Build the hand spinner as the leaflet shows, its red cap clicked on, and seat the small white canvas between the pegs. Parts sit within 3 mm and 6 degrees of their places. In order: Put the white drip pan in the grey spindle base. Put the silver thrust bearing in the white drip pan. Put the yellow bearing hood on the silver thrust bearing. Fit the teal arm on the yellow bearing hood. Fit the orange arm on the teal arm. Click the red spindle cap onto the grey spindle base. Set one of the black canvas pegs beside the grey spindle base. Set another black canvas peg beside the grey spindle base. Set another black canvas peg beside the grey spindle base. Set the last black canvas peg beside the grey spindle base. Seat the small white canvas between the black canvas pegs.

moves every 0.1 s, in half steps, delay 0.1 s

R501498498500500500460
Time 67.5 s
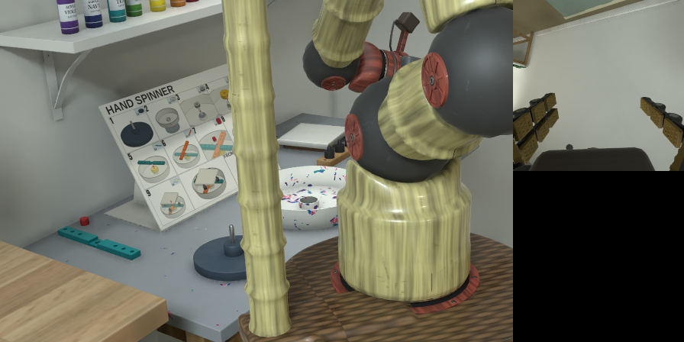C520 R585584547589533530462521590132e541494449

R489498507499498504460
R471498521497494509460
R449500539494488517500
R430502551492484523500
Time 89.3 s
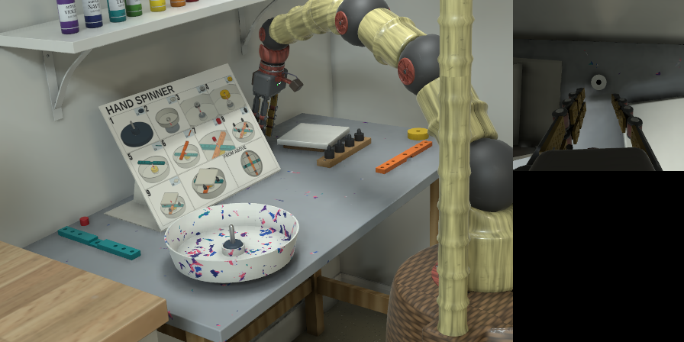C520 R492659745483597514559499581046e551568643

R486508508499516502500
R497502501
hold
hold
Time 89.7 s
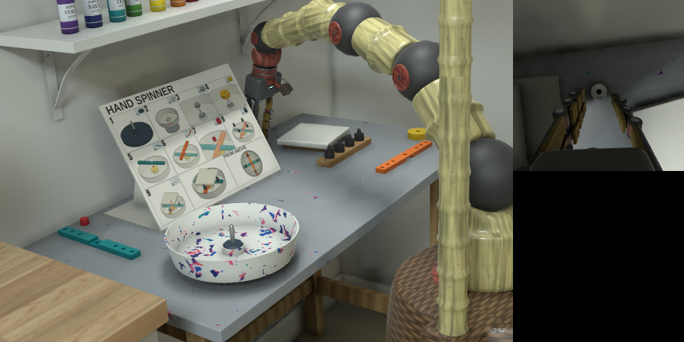C520 R489660747484597515567500574046e547573645

hold
hold
R495512509
R490526515
R491534512
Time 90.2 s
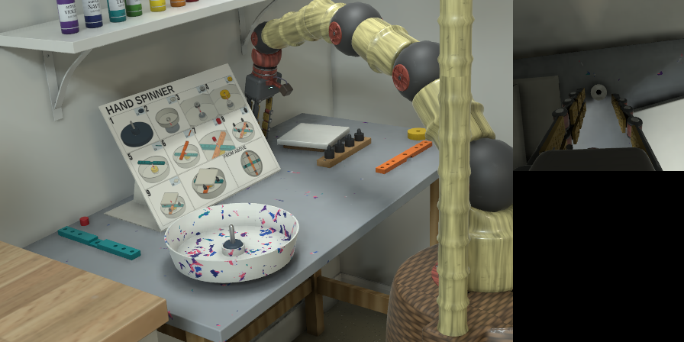C520 R489661748483597515567500574046e547574646

R498528506
R502514501
hold
hold
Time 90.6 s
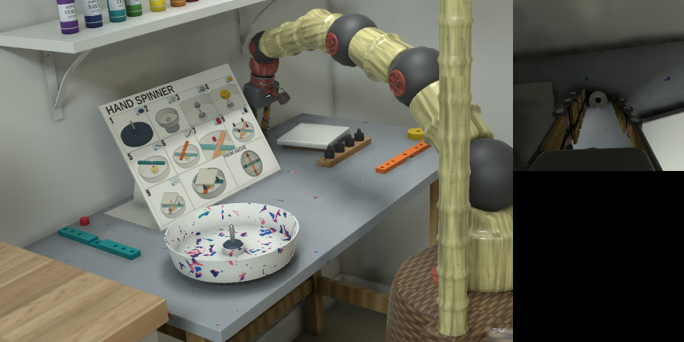C520 R487667750483597515567500574046e546579648

R503502499500502500460
R503502499500502500460
R503502499500500500460
hold
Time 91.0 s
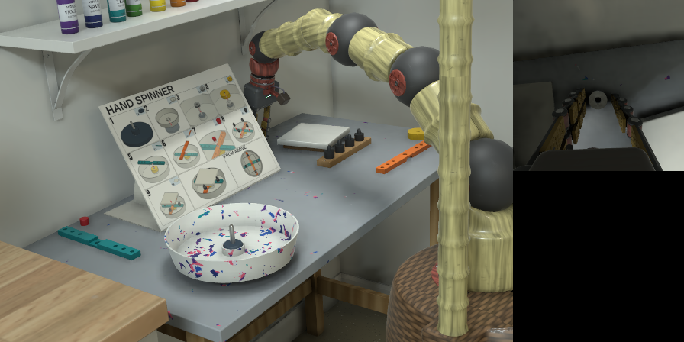C520 R487667750484597515567500574045e546579648

R502502501500500500460
R502502501500500500463
hold
hold
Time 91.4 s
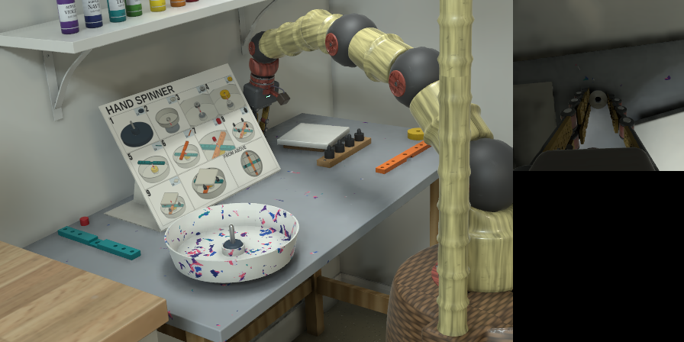C520 R487667750484598515567500574030e546579648

hold
hold
hold
hold
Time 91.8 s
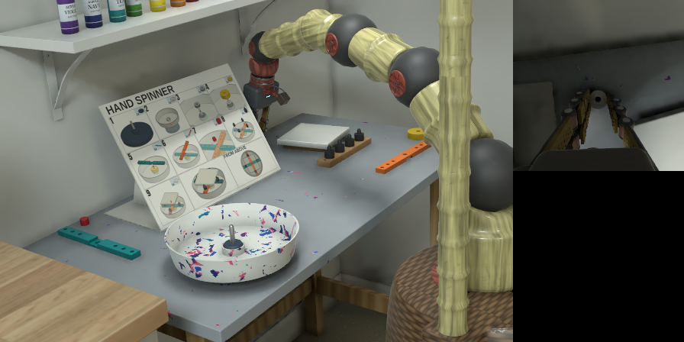C520 R487667750484598515567500574029e546579648

R506478496
R512458490501500503500
R535446470
R556454446500502504500
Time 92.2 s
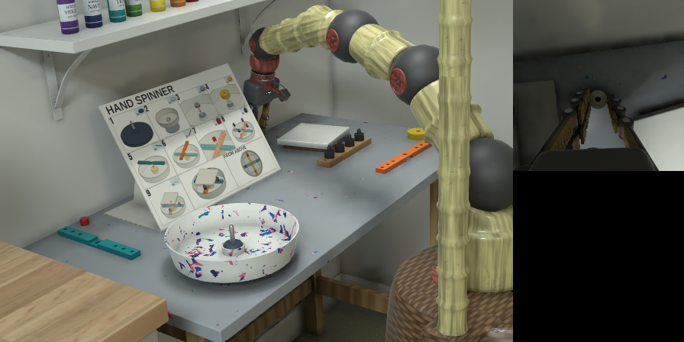C520 R489661748483597516567500574029e549571644

R567456433502502505500
R568458427503498503500
R563462423504496501500
R558462419502494501500
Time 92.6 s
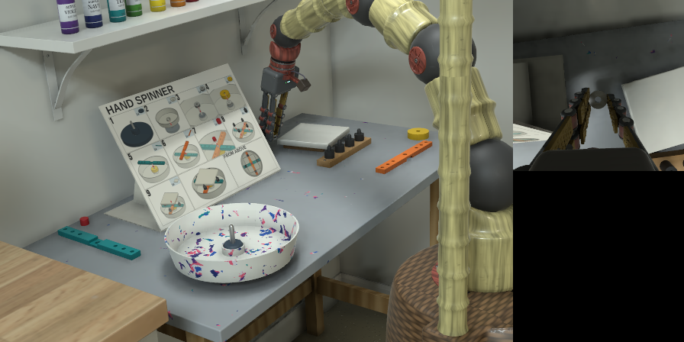C520 R502652733479596519567500574029e559550628

R543464412502490501500
R529470404502488501500
R512478398503486499500
R498482397503486499500
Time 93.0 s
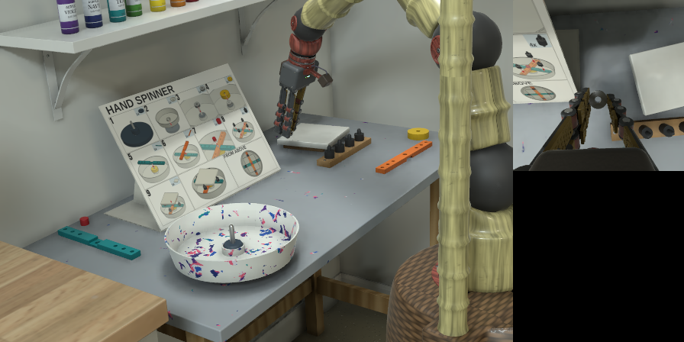C520 R510646717477595520563498578029e566539615

R485486396503484499500
R479490396500484500500
R474492397500486500500
R470494397498486499500
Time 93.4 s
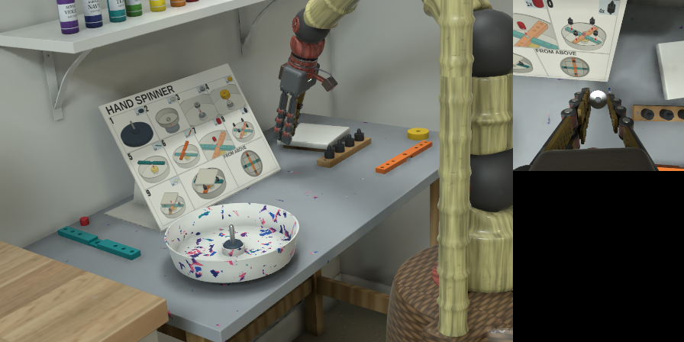C520 R507642691475595520553496585029e570529594

R467494398498486499500
R467496398498486499500
R465496398498486499500
R465496398496486499500
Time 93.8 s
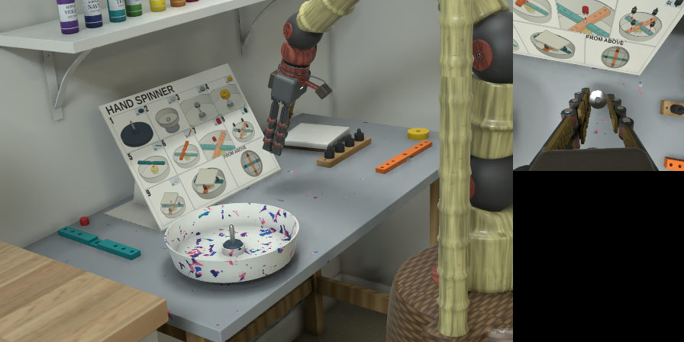C520 R501641672474595519546495589029e572526584

R465496399496486499500
R465498399496486499500
R463498399496486499500
R463498399494486498500
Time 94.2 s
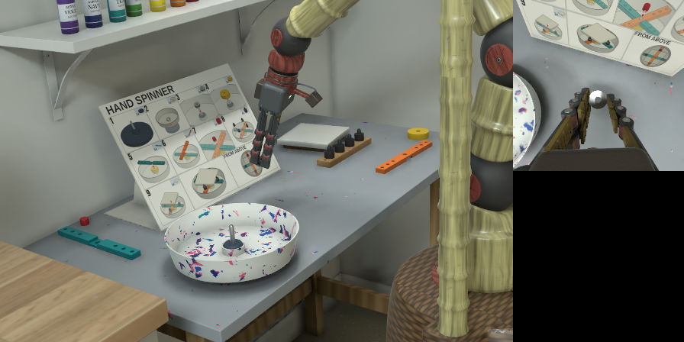C520 R493641647474595515535495593029e576523572

R464498397494486498500
R465500398494486498500
R464500397494488498500
R464502397494488498500
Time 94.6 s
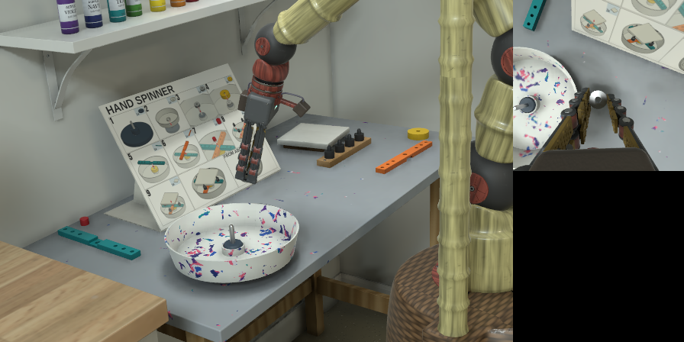C520 R485641626475596510526496596029e578522567

R464504397494486498500
R465508399494486498500
R468512403494486498500
R471516410496486499500
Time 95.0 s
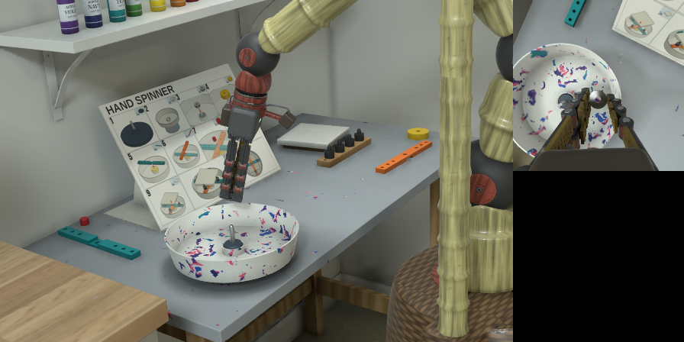C520 R478642604477597506517498599029e577522564

R477514430496490500500
R486510452496494500500
R494506476
hold
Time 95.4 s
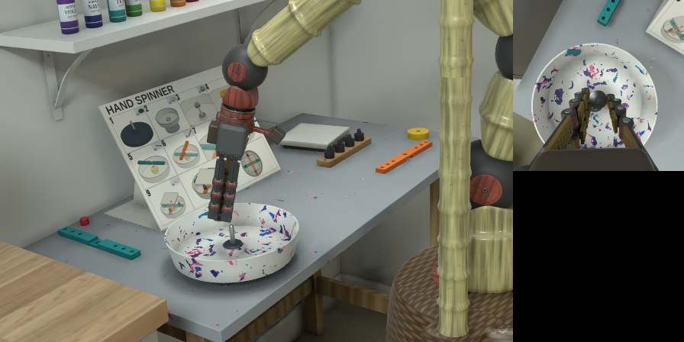C520 R474644592477597503511499599029e575522563

R500500500
hold
R504500500
R518502498
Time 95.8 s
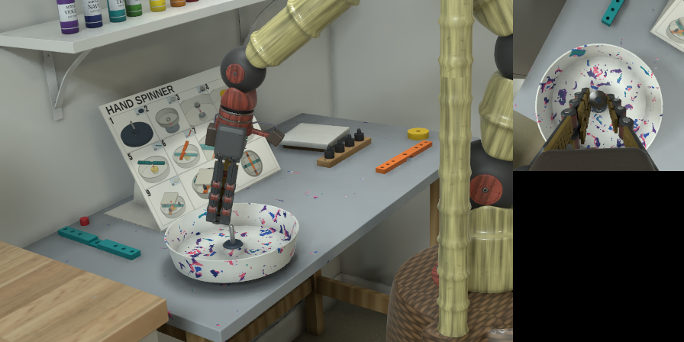C520 R474645590477597502511500599029e575523563

R531504497
R529506498
R520508499
R509510499
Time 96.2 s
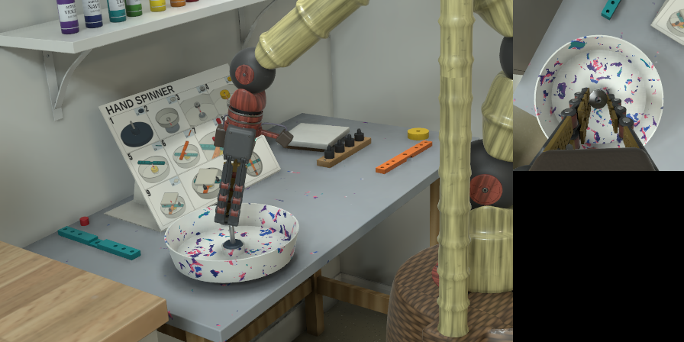C520 R478646590477597502511500599029e579522562

R504512500
R503518499
R502522501
R503530499500498500500
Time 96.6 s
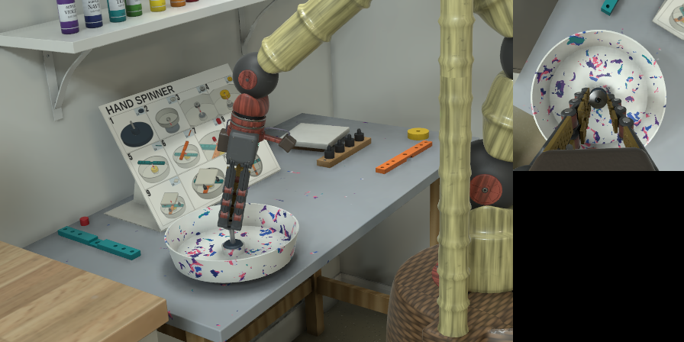C520 R479649590477597502511500599029e577523563

R503532499
R503532499
R502528501
R502516501
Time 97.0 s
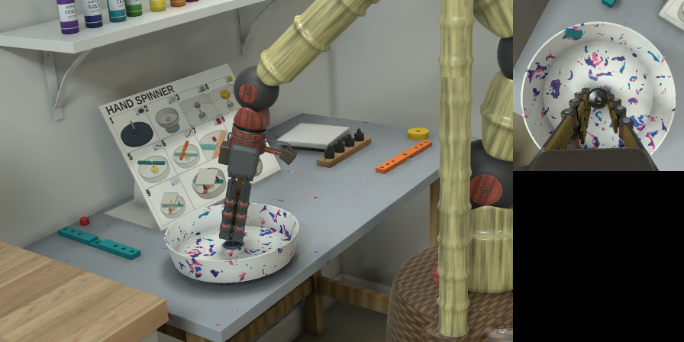C520 R479655590478597502510500600029e573524564

hold
R503502499
hold
R503502499500500500512
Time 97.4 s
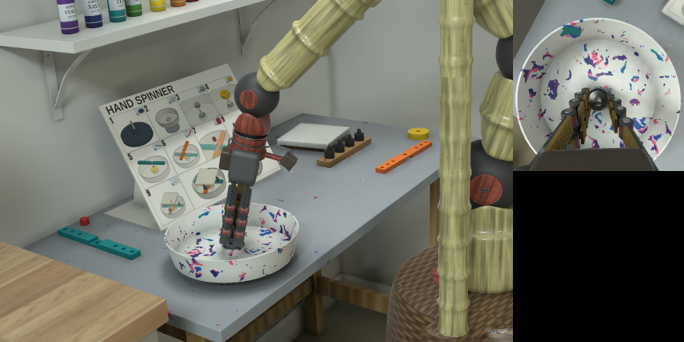C520 R479657590478597502510500600029e573524564

hold
hold
hold
hold
hold
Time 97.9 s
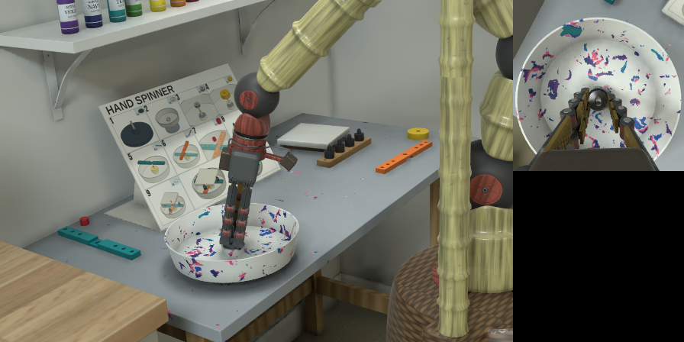C520 R479657590478597502510500600034e573525564

R502500501
hold
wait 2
R502472501
R504446501
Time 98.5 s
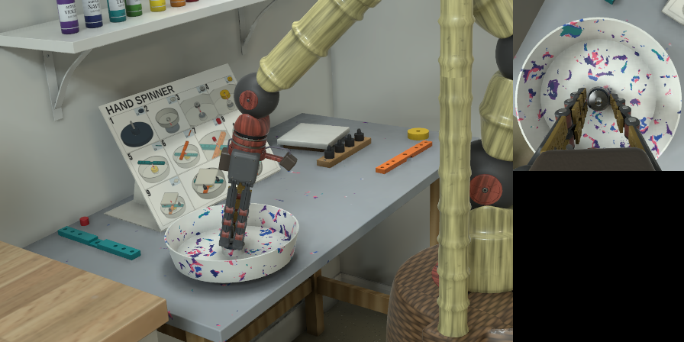C520 R479657590478597502510500600041e573525564

R508440507
R514452514500502500531
R522464527500504500500
R532474542500506500500
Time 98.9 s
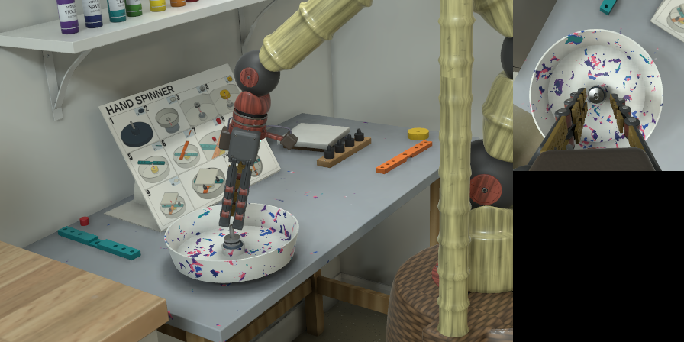C520 R480646591477597502510500599041e580522562

R546480560500512500500
R559482577502516501500
R568484587504518501500
R571488590506520500500
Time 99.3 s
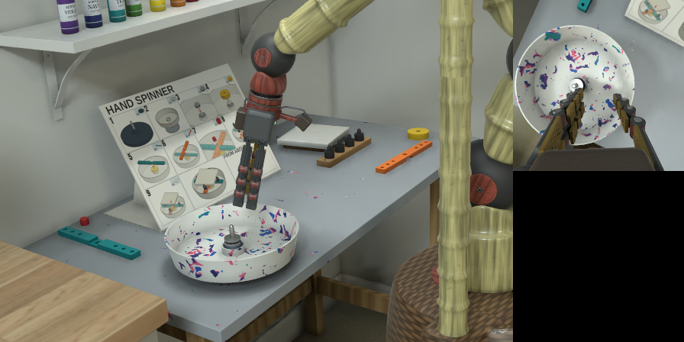C520 R489641603477597504518500598056e586521560

R570490592506524500500
R570494594506524500500
R572496595508526501500
R572498593508526501500
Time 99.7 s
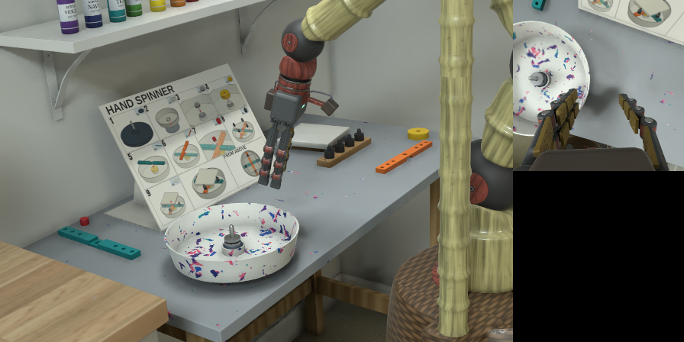C520 R505638625477597511535498593072e591521558

R570500592506528502500
R570502594506528502500
R572502595504528500500
R572504593503530499500
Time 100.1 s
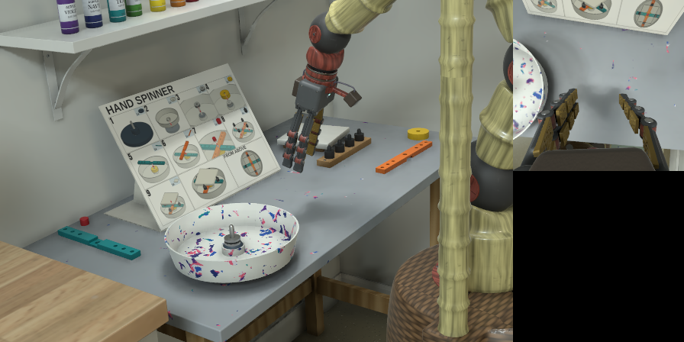C520 R519638645478596519553496585072e589521560

R572506593503530499500
R572508593503530499500
R572508593502530501500
R570510592502530501500
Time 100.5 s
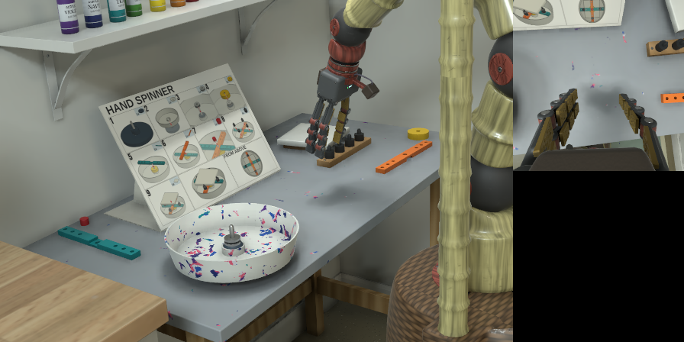C520 R534639665482596523570496571072e586521569

R570512592504530501500
R570514592504530501500
R573514591502530501500
R570516592501530503500
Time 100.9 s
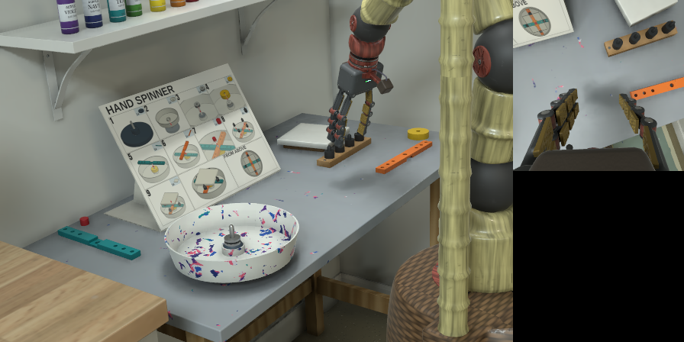C520 R548641684485595527584497554072e584523581

R570518592503528503500
R570518592503528503500
R571518590502528501500
R569520590502528501500
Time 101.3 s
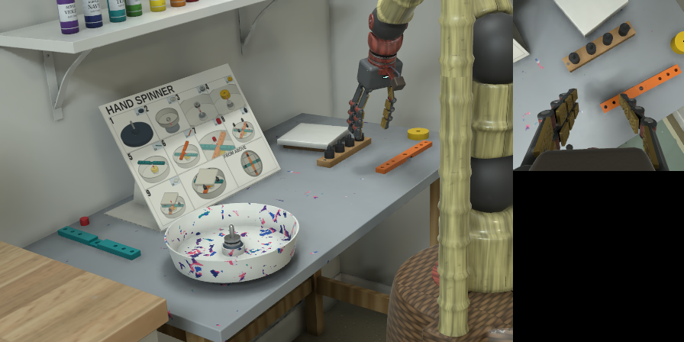C520 R562644704489595530593500536072e585527596

R568522591502526501500
R568524591502526501500
R569526590503524499500
R569526590503522499500
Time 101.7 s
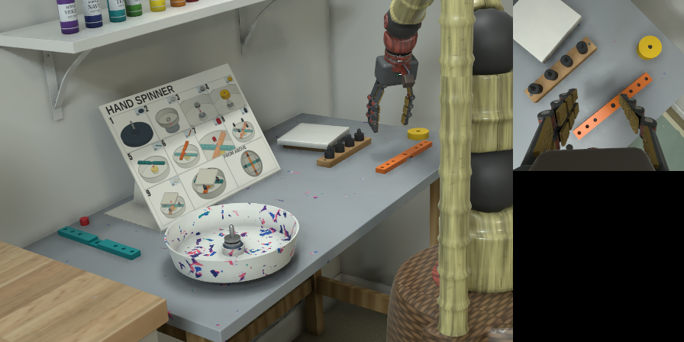C520 R577648723494595531598500518072e588534612

R567528589503522499500
R567530589503522499500
R564530586504518500500
R559530577504516500500
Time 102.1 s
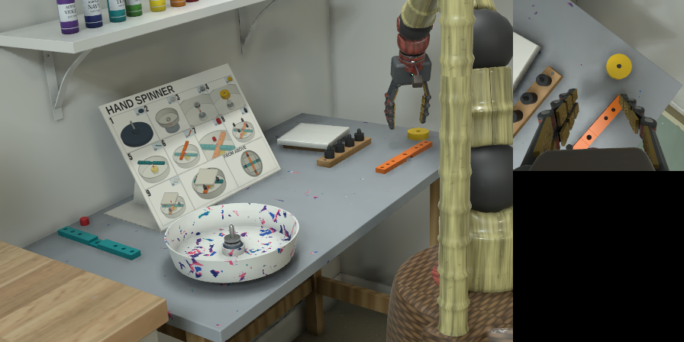C520 R591654742499595532600500502072e592544628

R545526562504512500500
R531522543504508501500
R517512523
hold
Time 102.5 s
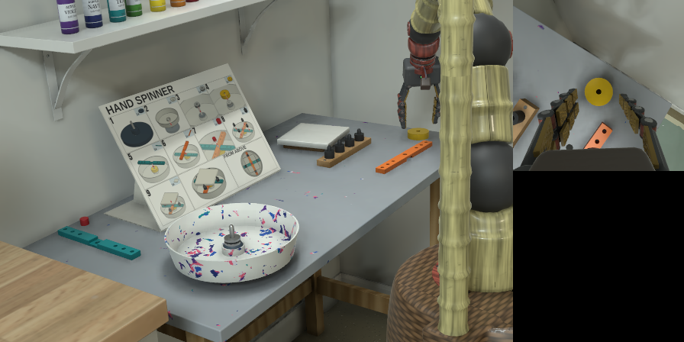C520 R599658753501594533600500495072e594550635

R500502500
hold
hold
hold
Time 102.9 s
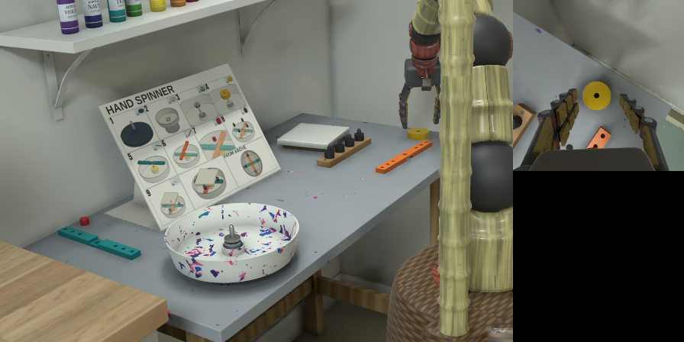C520 R599659754501594534600500495072e594551635

R503504499
hold
hold
R502502501
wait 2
R500512506
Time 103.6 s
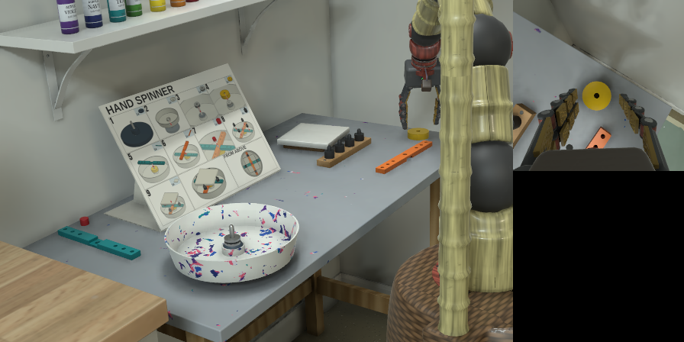C520 R599659754502594534600500495072e594551635

R497522514
R498528512
R500524506
R502524501
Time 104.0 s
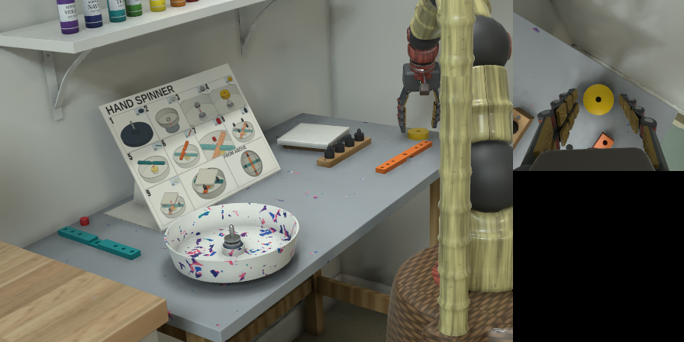C520 R598663756502594534600500495072e594554638

R502522501
R502514501
hold
R503502499
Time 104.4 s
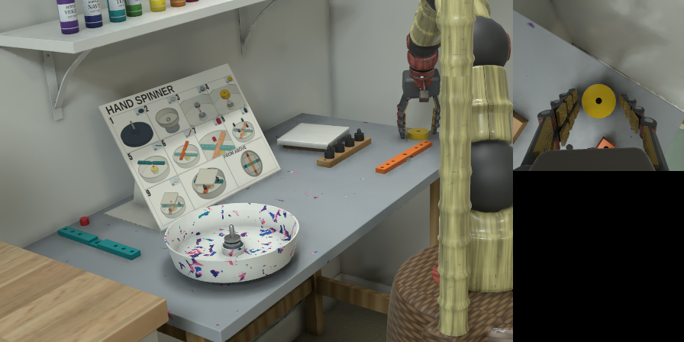C520 R598667756502594534600500495072e594555639

R503502499500500500460
R504502500500500500460
R502502501500500500460
hold
hold
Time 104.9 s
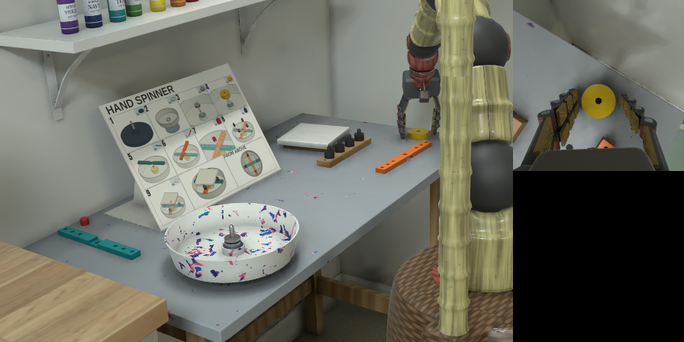C520 R598667756502594534600500495071e594555639

hold
R503500499500500500460
R504502500500500500460
R504502500500500500490
